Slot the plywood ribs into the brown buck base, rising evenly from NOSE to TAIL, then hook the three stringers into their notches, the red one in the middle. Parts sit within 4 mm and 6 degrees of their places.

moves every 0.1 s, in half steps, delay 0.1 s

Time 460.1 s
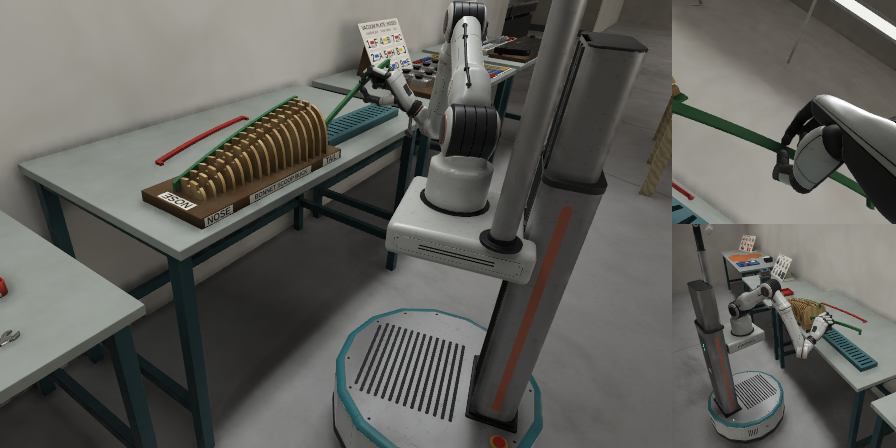C530 R527602653410510543486401495002t524549655i526581657m510564589r485561580l468559572e587538579

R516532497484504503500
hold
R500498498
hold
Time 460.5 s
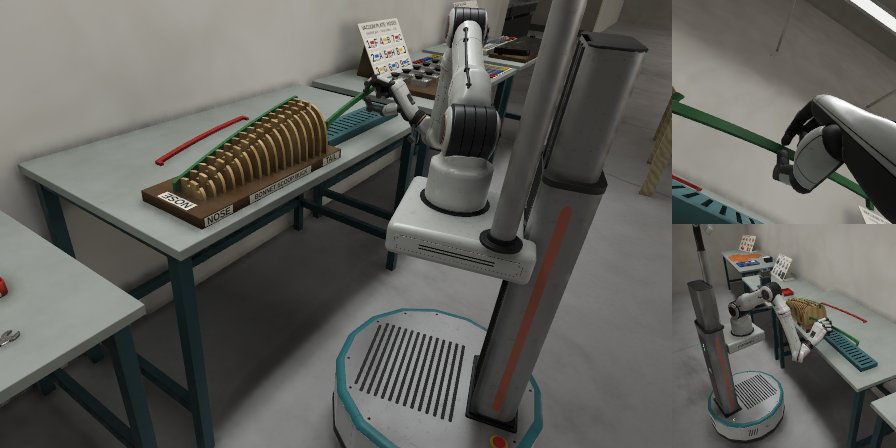C530 R530608653411513543489401505000t524557651i527573652m510564589r485561580l468559572e589541581

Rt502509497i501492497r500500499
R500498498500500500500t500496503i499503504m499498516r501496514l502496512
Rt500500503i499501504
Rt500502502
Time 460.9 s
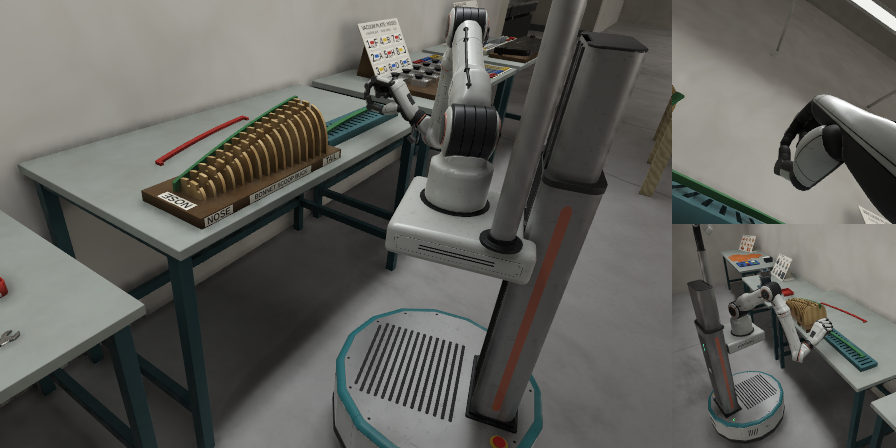C530 R530608653411513543488401505000t524556653i527574655m509561598r486558587l469556578e589541581

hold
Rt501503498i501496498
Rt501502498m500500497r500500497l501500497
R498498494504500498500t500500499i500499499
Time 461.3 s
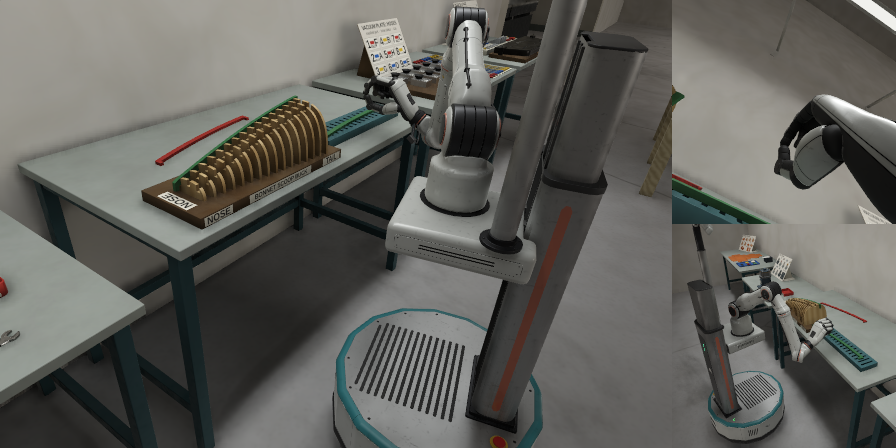C530 R530608653411513543488401505000t524557654i527575656m509562604r486557593l470555584e589541581

R493496490510498495500t500493501i499507500m500500499r500500499l500500499
R489494485518496493500t500487501i498515500m500500503r500500502l500500502
R485494481524494491500t500486501i498515500r500500503
R483494479527494488500l500500502
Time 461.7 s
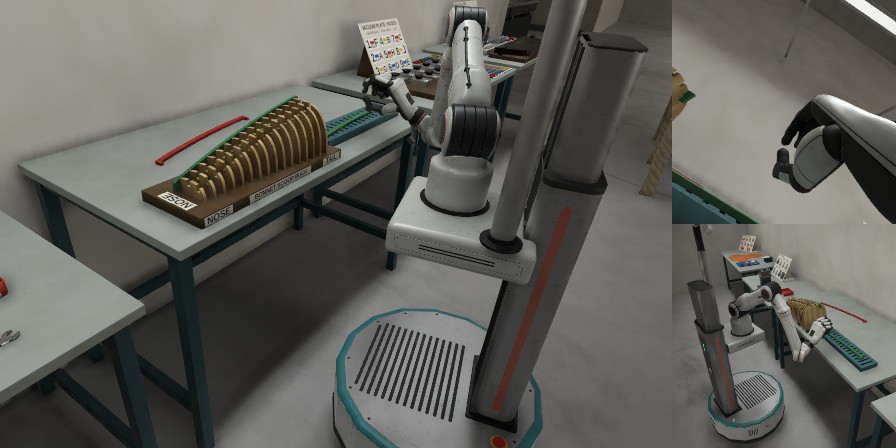C530 R529607651411512543484401495004t524548655i525585656m509562604r486557592l470555583e589541581

R481494477531492486500t500496499
R481492475533490486500
R479492475533490484500
R481492475533492486500
